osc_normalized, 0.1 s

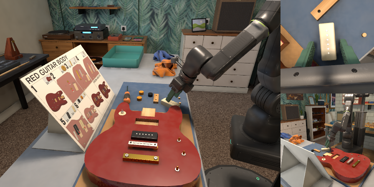R 455 92 68, 41 -17 -90, -38 -92 0, 50. Camera 307 824 471, 34 -82 -47, -92 -39 0

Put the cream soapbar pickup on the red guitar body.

[0.013, -0.006, -0.034, 0.000, 0.000, 0.000, 0.09]
